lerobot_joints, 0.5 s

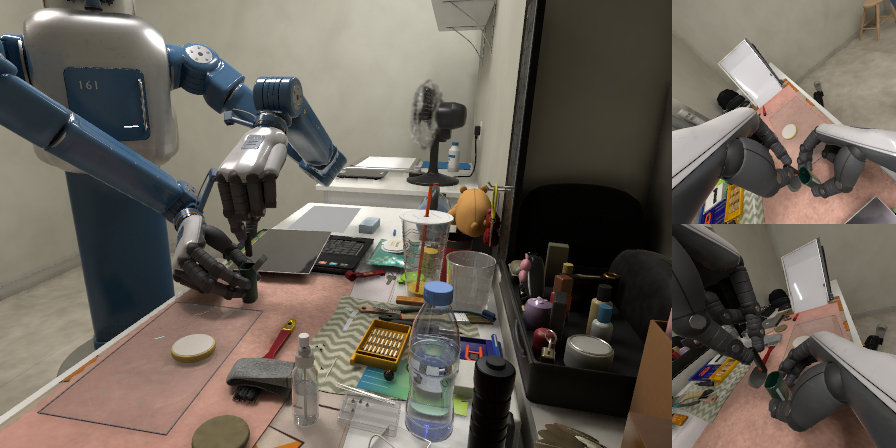R joints 88 -1 -130 105 -164 88 21, 685 176 799, 58 60 -55, 71 -70 -1, 32, tips 23 39 176, 34 92 178, 9 92 178, -15 61 79, -32 59 72. L joints 39 40 -32 113 60 -81 -2, 695 182 904, 0 0 -100, -68 73 0, 0, tips 19 -53 176, 24 -78 178, 10 -64 89, -14 -61 79, -31 -59 72. Torso joints 336. Camera 1448 -48 1142, -83 47 -28, 49 87 0
{"right_j1.pos": 87.6, "right_j2.pos": -1.4, "right_j3.pos": -130.5, "right_j4.pos": 104.8, "right_j5.pos": -163.8, "right_j6.pos": 87.5, "right_j7.pos": 20.5, "right_grip.pos": 23, "right_thumb_x.pos": 22.9, "right_thumb_y.pos": 38.9, "right_thumb_z.pos": 176.0, "right_index_x.pos": 33.6, "right_index_y.pos": 91.5, "right_index_z.pos": 178.1, "right_middle_x.pos": 9.3, "right_middle_y.pos": 92.0, "right_middle_z.pos": 177.8, "right_ring_x.pos": -14.7, "right_ring_y.pos": 61.0, "right_ring_z.pos": 79.2, "right_little_x.pos": -31.5, "right_little_y.pos": 59.4, "right_little_z.pos": 72.1, "left_j1.pos": 38.8, "left_j2.pos": 40.2, "left_j3.pos": -32.3, "left_j4.pos": 113.0, "left_j5.pos": 60.3, "left_j6.pos": -81.3, "left_j7.pos": -1.6, "left_grip.pos": 0, "left_thumb_x.pos": 18.9, "left_thumb_y.pos": -53.1, "left_thumb_z.pos": 176.0, "left_index_x.pos": 23.8, "left_index_y.pos": -78.1, "left_index_z.pos": 178.3, "left_middle_x.pos": 9.6, "left_middle_y.pos": -64.4, "left_middle_z.pos": 89.0, "left_ring_x.pos": -14.1, "left_ring_y.pos": -61.2, "left_ring_z.pos": 79.1, "left_little_x.pos": -31.3, "left_little_y.pos": -59.3, "left_little_z.pos": 71.8, "t1.pos": 336.4}

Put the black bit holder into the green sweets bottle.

{"right_j1.pos": 87.6, "right_j2.pos": -1.4, "right_j3.pos": -130.5, "right_j4.pos": 104.8, "right_j5.pos": -163.8, "right_j6.pos": 87.5, "right_j7.pos": 20.5, "right_grip.pos": 12, "right_thumb_x.pos": 23.5, "right_thumb_y.pos": 50.0, "right_thumb_z.pos": 173.6, "right_index_x.pos": 32.5, "right_index_y.pos": 84.4, "right_index_z.pos": 176.1, "right_middle_x.pos": 9.0, "right_middle_y.pos": 87.7, "right_middle_z.pos": 176.4, "right_ring_x.pos": -15.0, "right_ring_y.pos": 61.4, "right_ring_z.pos": 78.6, "right_little_x.pos": -30.4, "right_little_y.pos": 59.3, "right_little_z.pos": 72.8, "left_j1.pos": 37.9, "left_j2.pos": 40.1, "left_j3.pos": -33.0, "left_j4.pos": 112.9, "left_j5.pos": 60.4, "left_j6.pos": -80.3, "left_j7.pos": -3.4, "left_grip.pos": 0, "left_thumb_x.pos": 21.2, "left_thumb_y.pos": -60.8, "left_thumb_z.pos": 173.7, "left_index_x.pos": 24.7, "left_index_y.pos": -70.7, "left_index_z.pos": 176.2, "left_middle_x.pos": 9.6, "left_middle_y.pos": -64.0, "left_middle_z.pos": 89.2, "left_ring_x.pos": -14.6, "left_ring_y.pos": -60.8, "left_ring_z.pos": 79.2, "left_little_x.pos": -30.7, "left_little_y.pos": -59.3, "left_little_z.pos": 71.8, "t1.pos": 336.4}
